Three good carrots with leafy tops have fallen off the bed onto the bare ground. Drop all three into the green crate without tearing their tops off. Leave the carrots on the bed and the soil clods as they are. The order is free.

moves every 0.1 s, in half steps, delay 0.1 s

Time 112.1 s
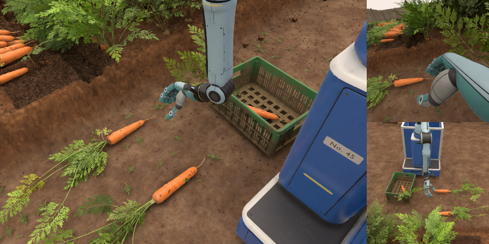C549 R476678428435575484472495596074t517509648i525601649m505601649r485602645l467605630e528530408

R360536493506478498500
R361542497506478498500
R362546501506478498500
R365552504504480499500
R371558509504482499500
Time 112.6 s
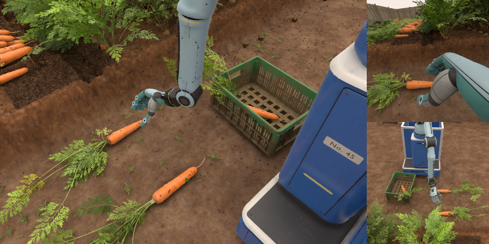C549 R448686426439576477457493590074t517509648i525601649m505601649r485602645l467605630e519540402

R378564513506482498500
R390566517506484498500
R405566519504486501500
R423564522504490501500
R441558520504492501500
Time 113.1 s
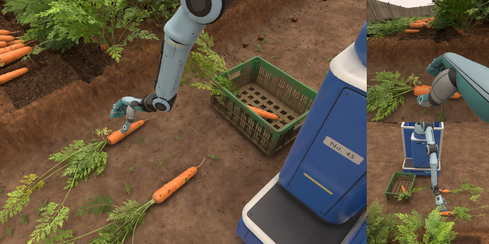C549 R425699429443577472447491584074t517509648i525601649m505601649r485602645l467605630e515559399

R457548518
R475532514
hold
R495506506500500500500
hold
